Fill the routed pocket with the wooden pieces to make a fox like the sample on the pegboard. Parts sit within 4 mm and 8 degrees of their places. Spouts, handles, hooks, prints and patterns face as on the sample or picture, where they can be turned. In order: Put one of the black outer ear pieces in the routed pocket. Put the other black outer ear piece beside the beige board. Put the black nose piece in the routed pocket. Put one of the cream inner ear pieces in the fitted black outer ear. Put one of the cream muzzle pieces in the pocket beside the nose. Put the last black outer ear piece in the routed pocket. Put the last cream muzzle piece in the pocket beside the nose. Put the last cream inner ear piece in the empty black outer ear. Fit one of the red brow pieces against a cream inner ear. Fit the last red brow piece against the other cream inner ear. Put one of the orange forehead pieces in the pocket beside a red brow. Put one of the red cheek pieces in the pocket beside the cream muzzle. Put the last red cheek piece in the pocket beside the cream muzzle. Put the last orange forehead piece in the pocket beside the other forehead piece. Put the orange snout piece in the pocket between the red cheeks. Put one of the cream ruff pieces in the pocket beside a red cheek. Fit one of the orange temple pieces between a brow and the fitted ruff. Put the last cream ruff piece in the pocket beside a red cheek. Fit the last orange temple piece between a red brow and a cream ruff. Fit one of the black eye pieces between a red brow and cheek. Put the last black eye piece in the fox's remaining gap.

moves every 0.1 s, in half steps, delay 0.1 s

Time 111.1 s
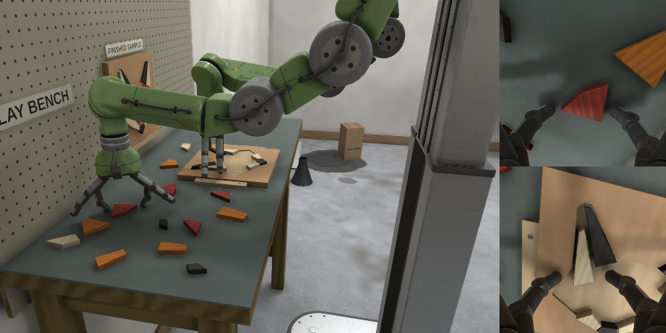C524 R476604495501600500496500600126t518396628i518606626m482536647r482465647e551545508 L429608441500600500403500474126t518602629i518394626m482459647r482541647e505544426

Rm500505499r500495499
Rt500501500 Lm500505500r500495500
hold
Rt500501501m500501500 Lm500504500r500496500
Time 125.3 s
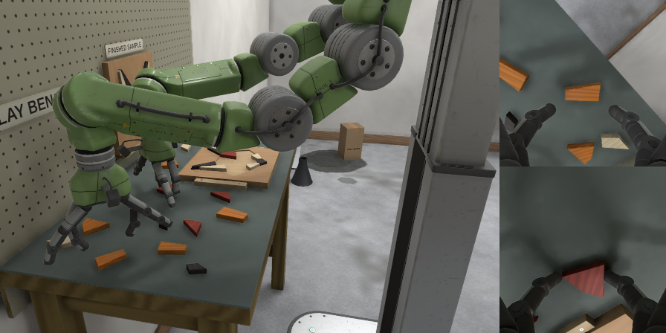C524 R445608463500600500439500579126t518401632i518605626m482532647r482467647e516528490 L438598393500600500416500446126t518598631i518396628m482459647r482540647e513545408

R505474503
R510458506500504500500
R518452516500510500500
R540454540500522500500
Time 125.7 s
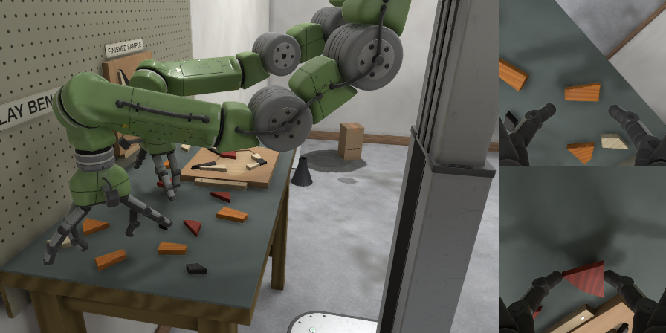C524 R446602464500600500440500580126t518401632i518605626m482532647r482467647e517528490 L438598393500600500416500446126t518598631i518396628m482459647r482540647e513545408

R564462566500534500500
R584476584500544500500
R592488590500548498500
R592498590502550498500
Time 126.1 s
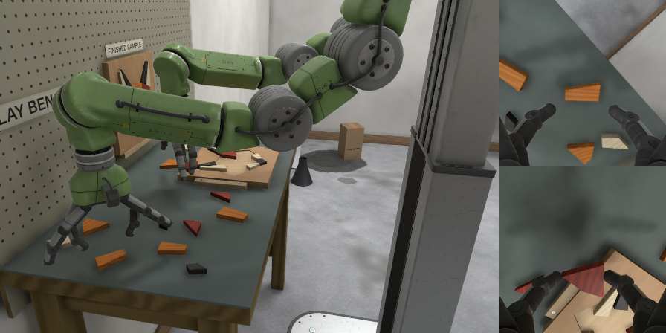C524 R459596477499600499462500592126t518401632i518606626m482532647r482467647e531535498 L438598393500600500416500446126t518598631i518396628m482459647r482540647e513545408

R587502587502548498500
R577506579502542498500
R566508567502536498500
R550508550502528498500
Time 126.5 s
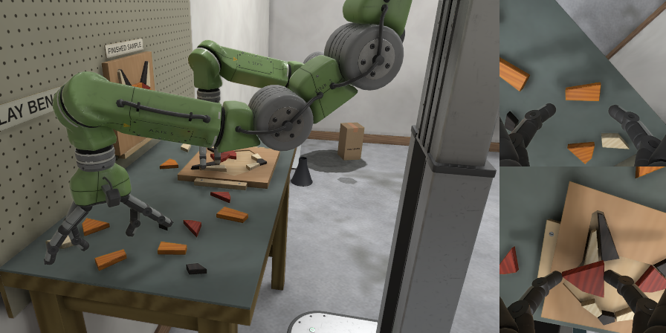C524 R475596493499600499492500600126t518401632i518606626m482532647r482467647e550542507 L438598394500600500416500446126t518598631i518396628m482459647r482540647e513545408

R536508533502520498500
R518504518
hold
hold
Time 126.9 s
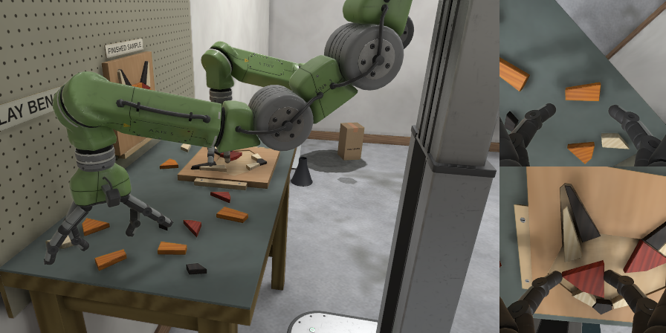C524 R481597499500600500504500600126t518401632i518606626m482532647r482467647e557544510 L438598394500600500416500446126t518598631i518396628m482459647r482540647e513545408

hold
R502508502 Lt500497502i500498498
R502518502
R502522502 Lt500497503
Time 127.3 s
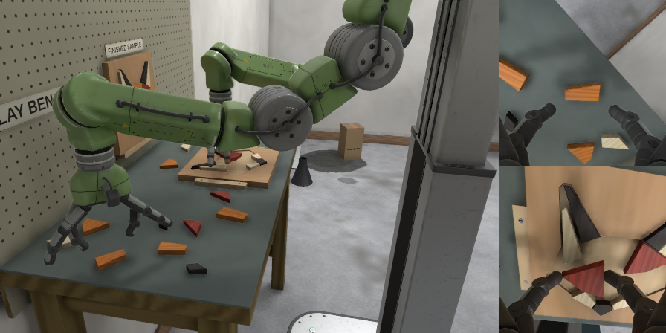C524 R481598499500600500504500600126t518401632i518606626m482532647r482467647e557544510 L438598393500600500416500446126t518596632i518396627m482459647r482540647e513545408

R502522502 Lt500497503
R502518502
R500514500
R494508499
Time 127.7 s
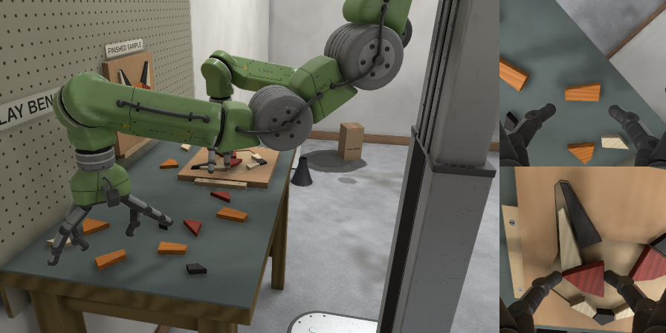C524 R481603500500600500504500600126t518401632i518606626m482532647r482467647e557545510 L438598394500600500416500446126t518593635i518394626m482459647r482540647e513545408

R488502501
R484500502
R484500500 L502500502
R484498500 L502514502
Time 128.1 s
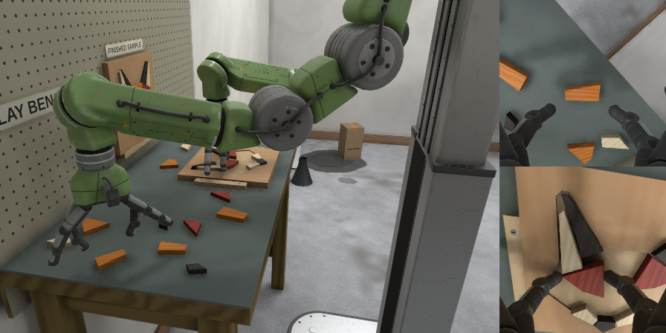C524 R478604499500600500504500600126t518401632i518606626m482532647r482467647e555545510 L438598393500600500416500446126t518593635i518394626m482459647r482540647e513545408

R486498501 L502530502500502500500
R490498502 L502538502
R492498500 L500536502
L502528502
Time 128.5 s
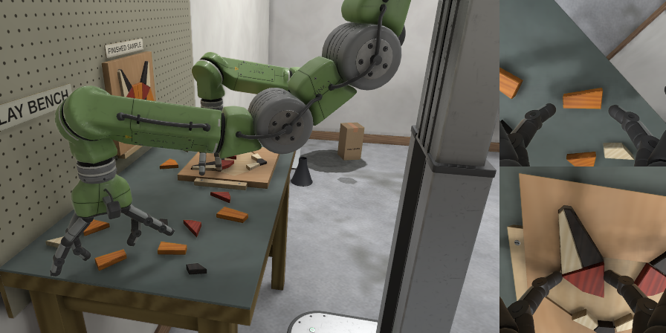C524 R475603499500600500504500600126t518401632i518606626m482532647r482467647e552545509 L438605394500600500415500447126t518593635i518394626m482459647r482540647e513546408

R500500500 L502518502
R500500502
hold
hold
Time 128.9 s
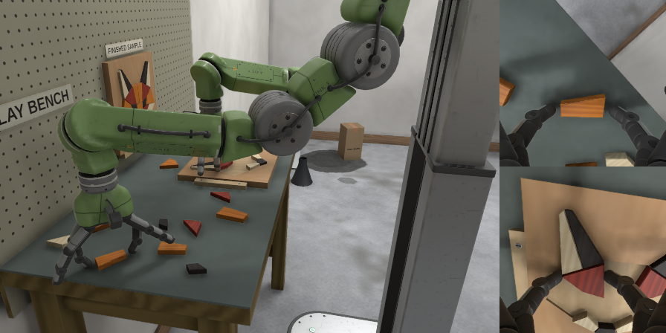C524 R474604499500600500504500600126t518401632i518606626m482532647r482467647e551545509 L438608394500600500415500447126t518593635i518394626m482459647r482540647e514547408

hold
Rm500506500r500496500
Rr500494500
Rm500507500r500494500
hold
